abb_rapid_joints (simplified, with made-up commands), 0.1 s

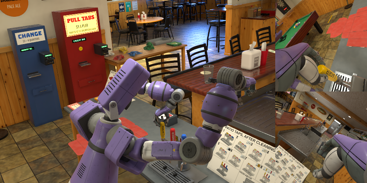R joints 153 72 -76 76 93 -89 0, 451 -453 657, 35 7 -93, 92 12 36, 47, tips 15 16 125, 24 77 125, 6 77 125, -10 40 66. L joints 127 15 -110 76 119 -114 -166, 460 104 312, 1 -2 -100, 73 -69 2, 22, tips 16 -27 124, 23 -64 125, 6 -63 125, -10 -43 55. Torso joints 481. Base. Camera -504 -1070 1143, 52 77 -37, 80 -59 -8
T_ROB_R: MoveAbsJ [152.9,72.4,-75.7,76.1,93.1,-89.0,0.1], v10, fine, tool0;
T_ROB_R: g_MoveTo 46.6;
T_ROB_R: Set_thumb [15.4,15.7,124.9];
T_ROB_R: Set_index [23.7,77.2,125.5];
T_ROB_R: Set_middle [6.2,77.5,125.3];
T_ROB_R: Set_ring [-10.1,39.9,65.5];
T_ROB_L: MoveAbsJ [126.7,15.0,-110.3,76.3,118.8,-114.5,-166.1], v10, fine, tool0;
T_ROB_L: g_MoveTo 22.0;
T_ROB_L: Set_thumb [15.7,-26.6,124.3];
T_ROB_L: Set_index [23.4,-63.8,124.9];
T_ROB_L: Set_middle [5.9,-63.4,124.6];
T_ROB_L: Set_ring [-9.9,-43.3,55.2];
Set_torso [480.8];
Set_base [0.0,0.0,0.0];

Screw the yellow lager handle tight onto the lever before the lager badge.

T_ROB_R: MoveAbsJ [153.0,72.3,-75.7,76.0,93.1,-89.0,0.1], v10, fine, tool0;
T_ROB_R: g_MoveTo 46.8;
T_ROB_R: Set_thumb [15.7,15.3,124.9];
T_ROB_R: Set_index [23.7,77.3,125.5];
T_ROB_R: Set_middle [6.2,78.0,125.2];
T_ROB_R: Set_ring [-10.1,39.9,65.6];
T_ROB_L: MoveAbsJ [126.6,14.9,-110.4,76.4,118.8,-114.4,-166.0], v20, fine, tool0;
T_ROB_L: g_MoveTo 21.7;
T_ROB_L: Set_thumb [15.6,-25.5,124.3];
T_ROB_L: Set_index [23.4,-64.9,124.9];
T_ROB_L: Set_middle [5.9,-64.6,124.6];
Set_base [0.0,-0.1,0.0];
